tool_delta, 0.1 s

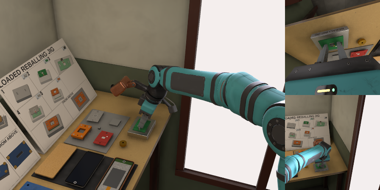R 6 757 1002, -30 95 10, -33 0 -94, 29. Camera 800, 0 53 85, 100 -1 0

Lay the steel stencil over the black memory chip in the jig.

R502500498500486501500
